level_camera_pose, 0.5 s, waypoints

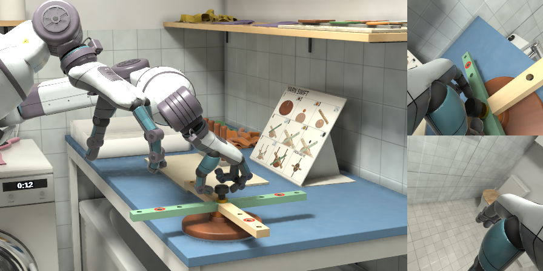R -143 257 1165, 0 100 0, 87 0 -50, 119, tips 21 -14 152, 30 130 154, 6 130 155. L 38 454 1621, -9 97 20, -92 -1 -39, 26, tips 24 -26 133, 25 -91 135, 9 -54 93. Camera 547, 0 19 98, 100 1 0
R464564541500600500587500450119t500500500i500500500m500500500 L509614655491597520408499461026t500500500i500500500m500500500

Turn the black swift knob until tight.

L509613655485597519423500437026m500500499
